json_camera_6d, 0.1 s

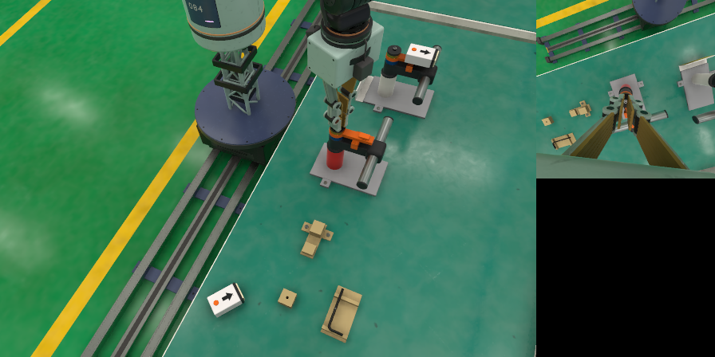R 161 -137 931, 9 53 84, 78 -57 27, 8. Camera 922, -9 -52 -85
{"arm": {"position": [0.161, -0.137, 0.931], "rotation": [-0.622, -0.633, 0.461, 0.778, -0.567, 0.271], "gripper": 0.008}}

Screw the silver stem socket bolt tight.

{"arm": {"position": [0.161, -0.136, 0.932], "rotation": [-0.629, -0.629, 0.458, 0.772, -0.575, 0.271], "gripper": 0.023}}
